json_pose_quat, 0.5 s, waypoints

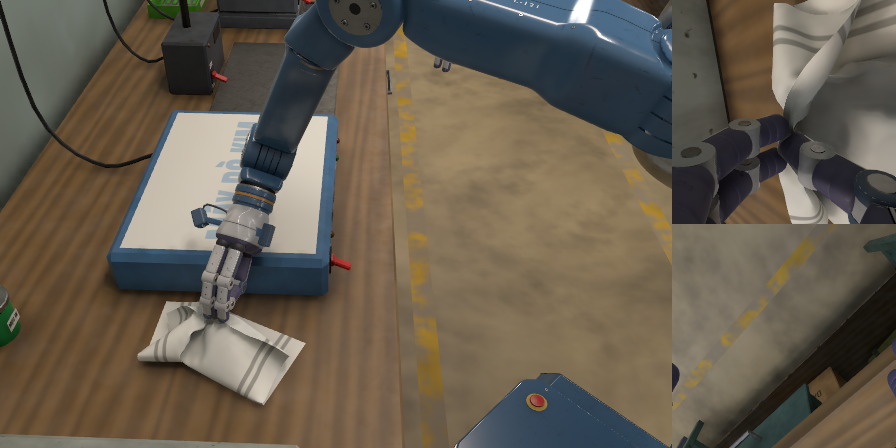R 659 -225 942, 0 0 -100, 0 100 0, 126, tips 0 -75 146, 12 74 147, -12 74 147. L 465 551 873, -34 70 -63, 28 -57 -78, 0, tips 0 6 146, 12 -5 148, -12 -5 147. Camera -88 850 1549, 55 -52 -65, -68 -73 1
{"right": {"position": [0.659, -0.225, 0.942], "rotation": [0.002, 0.000, -1.000, 0.000], "gripper": 0.126, "thumb": [0.000, -0.075, 0.146], "index": [0.012, 0.074, 0.147], "middle": [-0.012, 0.074, 0.147]}, "left": {"position": [0.465, 0.551, 0.873], "rotation": [0.418, -0.879, -0.206, 0.098], "gripper": 0.000, "thumb": [0.000, 0.006, 0.146], "index": [0.012, -0.005, 0.148], "middle": [-0.012, -0.005, 0.147]}}

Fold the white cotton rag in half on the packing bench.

{"right": {"rotation": [0.001, 0.000, -1.000, 0.000]}, "left": {"position": [0.466, 0.549, 0.871], "rotation": [0.410, -0.883, -0.209, 0.094], "thumb": [0.000, 0.000, 0.143], "index": [0.012, 0.000, 0.145], "middle": [-0.012, 0.001, 0.145]}}
